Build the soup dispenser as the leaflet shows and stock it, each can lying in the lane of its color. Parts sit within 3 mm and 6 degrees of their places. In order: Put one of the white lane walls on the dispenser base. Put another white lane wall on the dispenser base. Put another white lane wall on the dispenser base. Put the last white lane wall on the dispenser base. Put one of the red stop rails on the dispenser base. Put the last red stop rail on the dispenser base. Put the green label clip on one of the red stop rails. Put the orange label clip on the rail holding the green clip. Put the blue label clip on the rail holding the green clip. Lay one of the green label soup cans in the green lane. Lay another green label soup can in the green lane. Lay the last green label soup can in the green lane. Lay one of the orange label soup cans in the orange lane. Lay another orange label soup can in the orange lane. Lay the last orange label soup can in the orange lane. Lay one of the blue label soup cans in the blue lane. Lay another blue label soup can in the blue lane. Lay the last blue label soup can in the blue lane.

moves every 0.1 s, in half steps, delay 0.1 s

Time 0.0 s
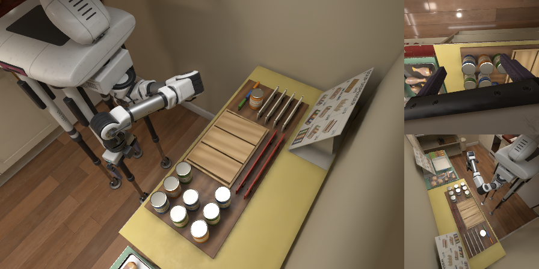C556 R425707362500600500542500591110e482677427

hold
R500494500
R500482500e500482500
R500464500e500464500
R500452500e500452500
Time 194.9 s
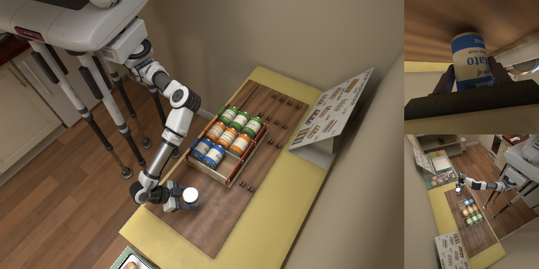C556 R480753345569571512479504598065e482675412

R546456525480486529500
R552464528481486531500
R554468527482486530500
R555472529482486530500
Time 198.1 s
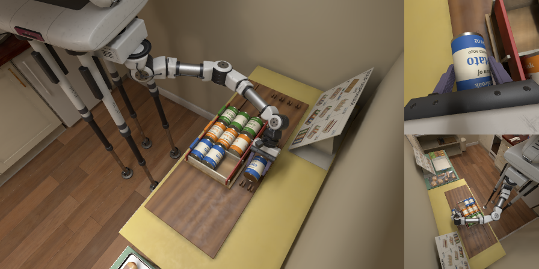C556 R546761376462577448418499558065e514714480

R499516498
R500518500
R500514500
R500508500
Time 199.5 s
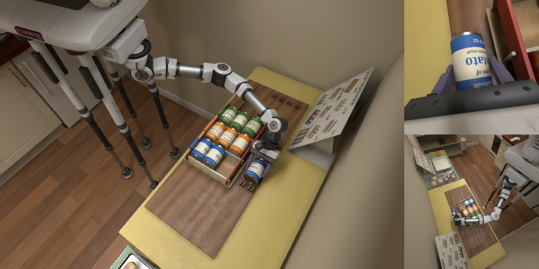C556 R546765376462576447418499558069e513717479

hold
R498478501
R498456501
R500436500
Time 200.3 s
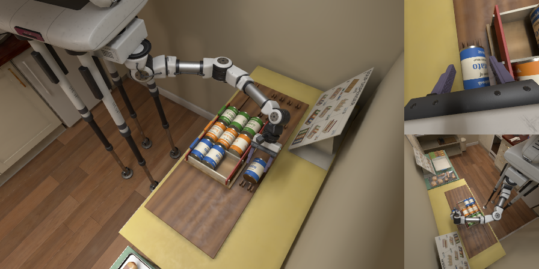C556 R546751376466578448414496551069e514709481

R503496501515468503540
R503496501517466502540
R503496501517466502540
R503496501518466504539
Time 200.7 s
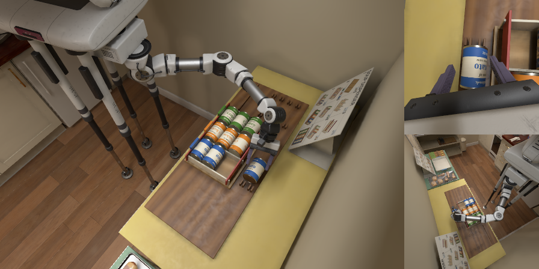C556 R547750376477584451405490528086e515703484

R503496501518466504500
R502496499517466502500
R502494499517466502500
R500496500517468502500
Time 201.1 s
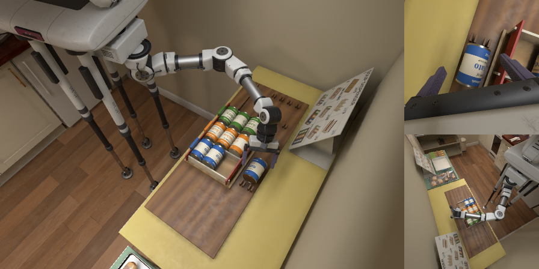C556 R547749376486589457401486502110e515696483

R500496500517468502500
R499498498518466504500
R499498498518466504500
R499500498517466502500
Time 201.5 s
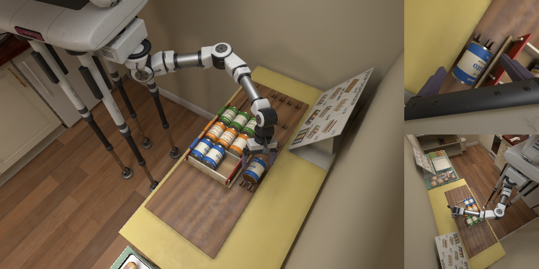C556 R547749376493594467404485476110e514689479

R499502498517466502500
R498504501517466502500
R500504500517466502500
R501506502518466504500
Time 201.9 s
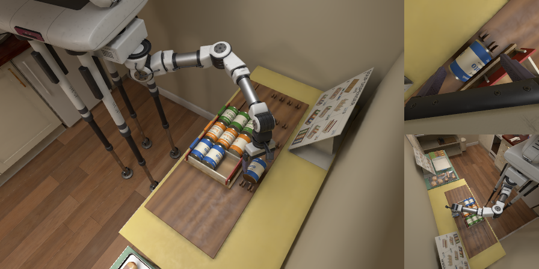C556 R547749376499597478413488451110e514684473

R499506503518468504500
R499508503517468502500
R499506503517466502500
R499506503515466503500
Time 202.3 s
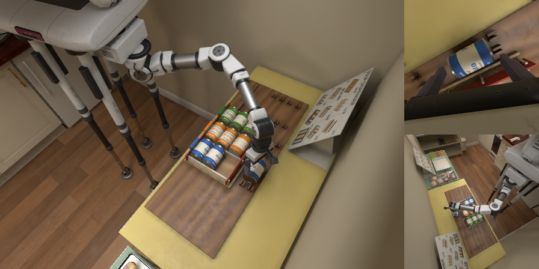C556 R546751376501600490428494431110e512681465

R500508504515468503500
R500510504513476502500
R499512503510486501500
R498508501504494500500
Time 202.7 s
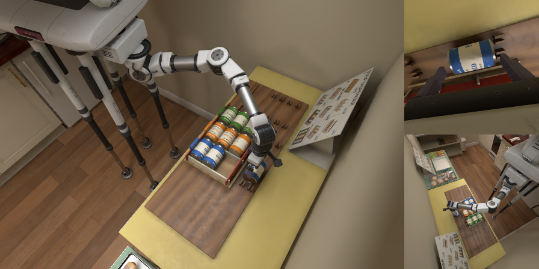C556 R546753377500600499442499419110e511681460

hold
R500500500500500500500
hold
R500502500
R498508501
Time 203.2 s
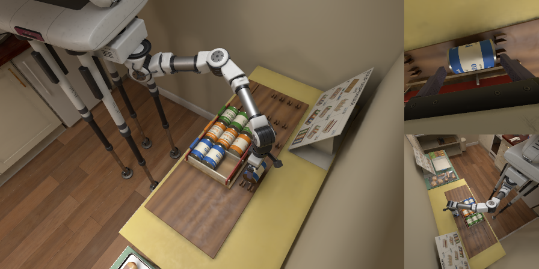C556 R546753377500600500442500418110e511682460

R496518502498500501500
R496528502
R499532503
R500528500
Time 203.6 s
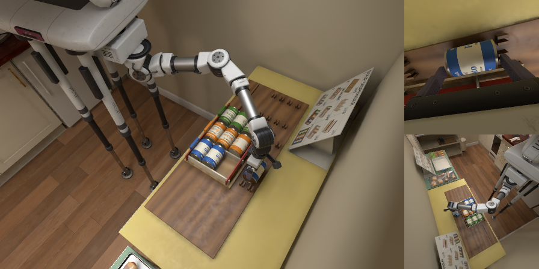C556 R546758377499600499443499418110e512684460

R500522500
R499516498
R500510500
hold
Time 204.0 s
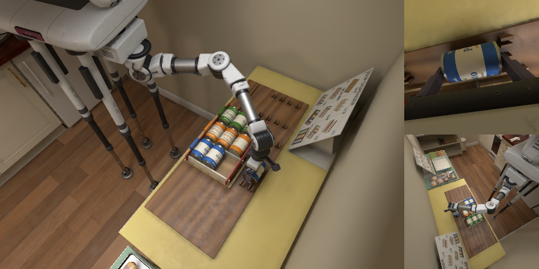C556 R546762377499600499442499418110e512686460

hold
R500498500500500500460
R500500500500500500460
R500500500500500500460
hold
R500500500500500500460
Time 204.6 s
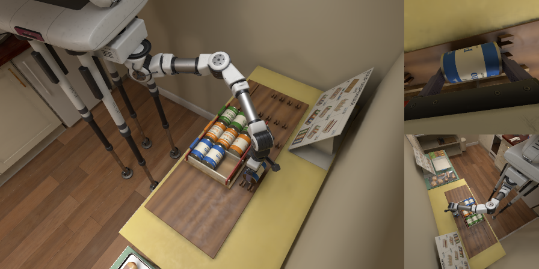C556 R546762377499600499442499418101e512686460

R500500500500500500490
R500500500500500500490
R500500500500500500490
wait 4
R500478500
R498456501
R483428502
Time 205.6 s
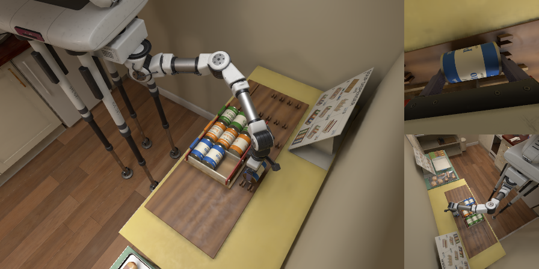C556 R546758377499600499442499418101e512684460

R462416505
R440416508
R422426511
R408438512
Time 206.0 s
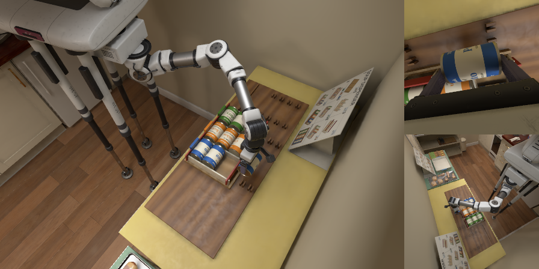C556 R534742379500600499442499418101e510672466

R407450513e496472530
R413474512e499490523
R428502510e505510518
R457528505e511532508
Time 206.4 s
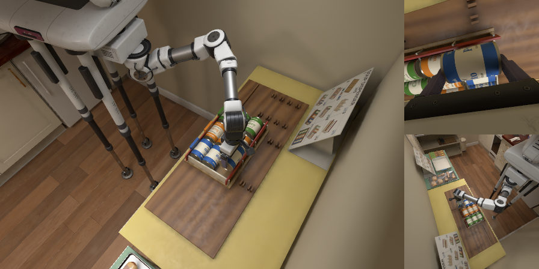C556 R517736381500600500442500418101e510669472

R485538501e513538502
R498528501e507524501
R500510500
hold
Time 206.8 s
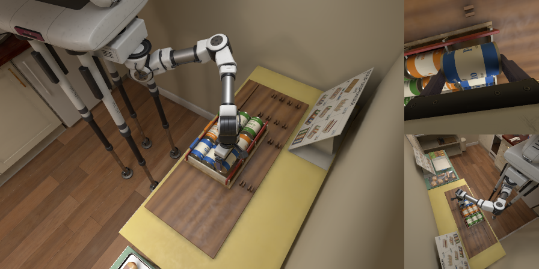C556 R515742381500600500442499418101e511674472

R500498500502500499500
hold
hold
R498502501
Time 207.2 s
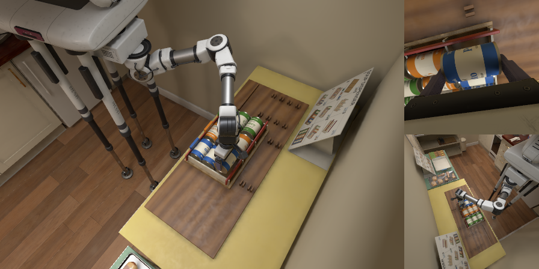C556 R515742381500600500442500418101e511674472

R498510501498500501500
R500524500
R500536500
R500542500
